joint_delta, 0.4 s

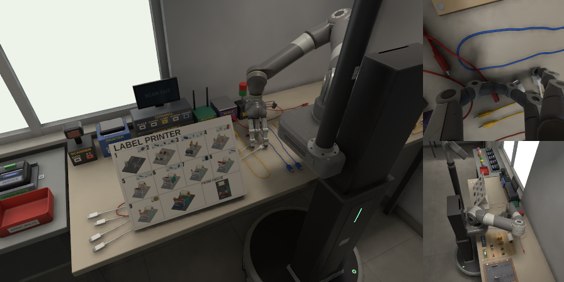R joints 45 74 66 133 -104 71 -102, 381 109 11, -14 4 -99, -94 30 15, 0, tips 0 -11 157, 30 100 174, 0 8 159, -30 98 175. Torso joints 795. Base. Camera -501 703 816, 72 -30 -63, -40 -91 -2

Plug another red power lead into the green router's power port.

R499504496502486497511517t500488501i500521486m500510501r500524484 B500500500
